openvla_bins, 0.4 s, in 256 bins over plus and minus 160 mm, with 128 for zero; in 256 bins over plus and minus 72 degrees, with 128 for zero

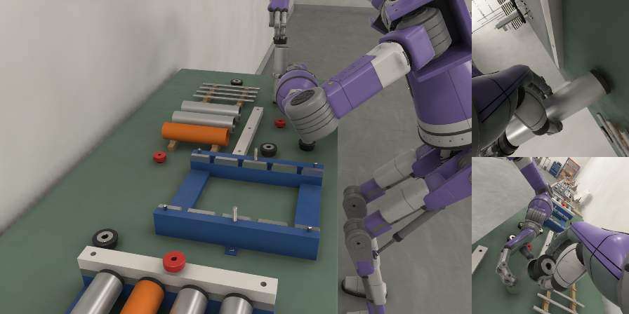R 147 -399 1301, -2 93 36, -21 35 -91, 40, tips 16 19 124, 24 74 125, 7 75 126, -10 43 55. L 156 -278 1341, -54 -29 79, -84 17 -51, 42, tips 15 -18 124, 22 -74 125, 4 -74 125, -12 -75 121. Base. Camera 1345, 1 -86 -51

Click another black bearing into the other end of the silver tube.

133 135 130 128 128 129 67 128 128 128 128 128 128 128 128 128 128 128 128 128 128 128 128 128 128 71 128 128 128 128 128 128 128 128 128 128 128 128 128 128 128
